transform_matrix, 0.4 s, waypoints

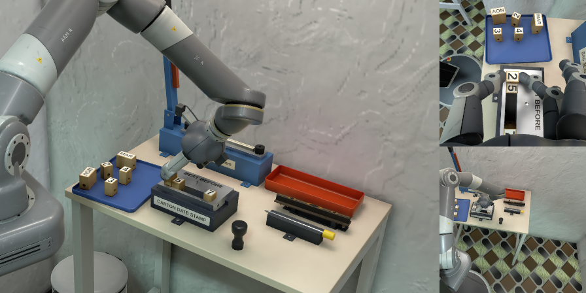R 558 139 109, -19 59 -78, 94 33 2, 21, tips 0 -24 175, 30 95 176, 0 20 177, -30 96 176. Base. Camera -291 -956 903, 59 66 -46, 76 -64 7
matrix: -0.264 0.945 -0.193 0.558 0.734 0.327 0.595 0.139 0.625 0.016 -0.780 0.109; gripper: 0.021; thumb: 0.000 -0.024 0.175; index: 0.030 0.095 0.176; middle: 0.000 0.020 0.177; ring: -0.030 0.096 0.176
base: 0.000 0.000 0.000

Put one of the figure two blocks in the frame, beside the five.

matrix: -0.265 0.945 -0.191 0.558 0.735 0.326 0.595 0.139 0.625 0.017 -0.781 0.100; gripper: 0.006; thumb: 0.000 -0.017 0.174; middle: 0.000 0.010 0.174
